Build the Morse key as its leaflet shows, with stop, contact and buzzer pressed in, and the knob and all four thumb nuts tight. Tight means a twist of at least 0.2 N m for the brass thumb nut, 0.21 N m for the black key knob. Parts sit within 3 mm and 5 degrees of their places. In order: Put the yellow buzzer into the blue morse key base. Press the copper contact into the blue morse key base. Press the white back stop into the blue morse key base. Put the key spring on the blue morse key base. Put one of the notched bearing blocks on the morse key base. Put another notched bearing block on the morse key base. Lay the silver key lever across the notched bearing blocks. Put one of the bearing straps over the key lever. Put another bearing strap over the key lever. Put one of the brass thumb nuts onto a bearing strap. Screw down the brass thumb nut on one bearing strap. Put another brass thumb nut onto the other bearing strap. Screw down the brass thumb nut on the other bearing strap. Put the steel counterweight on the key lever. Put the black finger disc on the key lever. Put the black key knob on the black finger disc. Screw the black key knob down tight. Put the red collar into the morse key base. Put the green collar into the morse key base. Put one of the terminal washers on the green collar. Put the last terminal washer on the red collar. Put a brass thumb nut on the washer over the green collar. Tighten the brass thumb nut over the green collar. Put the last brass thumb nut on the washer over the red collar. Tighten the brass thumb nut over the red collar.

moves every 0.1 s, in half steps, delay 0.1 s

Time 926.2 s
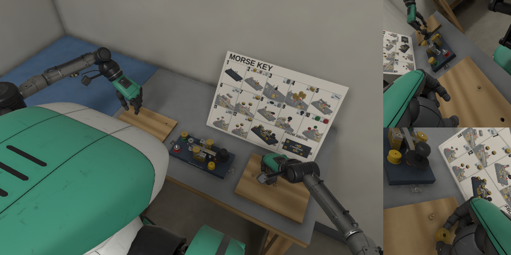C550 R564707366500600500479500598010t515529624i516564625m506544571r491540563l479539556e581633264 L444691430500600500414500550015t515475624i515432626m506457574r490460566l479461559e375634381

Rm500500497l500500498
Rm500500497r499500497l500500498
hold
Rm500500497r500501497l500500498
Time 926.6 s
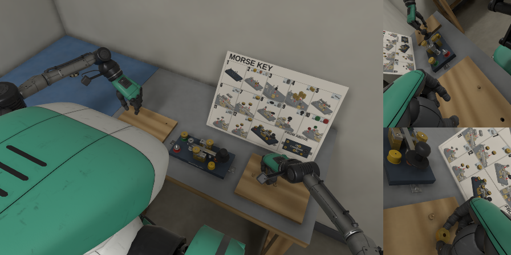C550 R564707366500600500479500598010t515529624i516564625m506544567r490540560l479540554e581633264 L444691430500600500414500550015t515475624i515432626m506457574r490460566l479461559e375634381

R499498498
R499496498m500500497r500501498l500501498
R500494500
R500492500
